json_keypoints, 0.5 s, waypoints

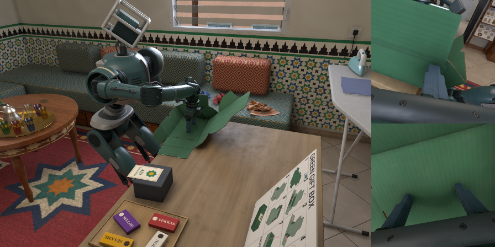R 404 -16 15, -5 0 -100, -8 100 0, 80. L 323 114 68, 25 -92 -30, -97 -26 0, 0. Base. Camera 892 -1221 725, -35 81 -47, 92 39 -2
{"right": {"points": [409.8, -16.0, 135.0, 407.5, -66.0, 15.0, 399.6, 33.4, 15.2]}, "left": {"points": [293.7, 224.6, 103.9, 313.7, 111.6, 67.7, 333.0, 116.8, 67.7]}, "base": [0.0, 0.0, 0.000]}

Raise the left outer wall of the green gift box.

{"right": {"points": [409.9, -18.4, 122.7, 405.8, -67.8, 2.6, 396.7, 31.8, 3.5]}, "left": {"points": [231.9, 260.0, 75.0, 278.7, 151.4, 52.1, 296.7, 161.1, 52.0]}, "base": [0.2, 0.3, 0.000]}
